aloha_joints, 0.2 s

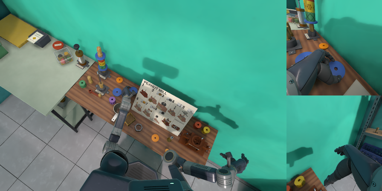R joints -34 60 54 128 -43 -89 8, 472 -338 263, 58 10 -81, 42 -88 19, 96, tips 15 -12 123, 21 106 124, 4 106 125, -13 107 122, -28 104 102. L joints 51 28 -37 79 2 -45 77, 624 435 20, 69 -24 -68, -34 -94 -1, 35, tips 16 -13 125, 15 -82 126, 6 -44 64, -10 -41 57, -22 -41 52. Torso joints 528. Base. Camera 78 141 1245, 41 14 -90, 50 -86 9
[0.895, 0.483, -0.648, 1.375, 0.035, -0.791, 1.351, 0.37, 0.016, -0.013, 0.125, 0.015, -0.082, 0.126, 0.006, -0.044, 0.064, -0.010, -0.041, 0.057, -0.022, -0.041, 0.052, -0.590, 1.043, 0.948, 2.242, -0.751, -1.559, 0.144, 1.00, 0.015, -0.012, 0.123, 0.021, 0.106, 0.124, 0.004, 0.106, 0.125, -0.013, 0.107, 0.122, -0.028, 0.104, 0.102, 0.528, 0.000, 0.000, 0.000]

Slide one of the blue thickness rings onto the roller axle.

[0.896, 0.487, -0.646, 1.384, 0.039, -0.804, 1.347, 0.22, 0.015, -0.026, 0.123, 0.016, -0.069, 0.124, 0.006, -0.044, 0.063, -0.010, -0.041, 0.057, -0.021, -0.041, 0.052, -0.591, 1.043, 0.948, 2.241, -0.751, -1.559, 0.145, 1.00, 0.015, -0.012, 0.123, 0.021, 0.106, 0.124, 0.004, 0.106, 0.125, -0.013, 0.107, 0.122, -0.028, 0.104, 0.102, 0.528, 0.000, 0.000, 0.000]
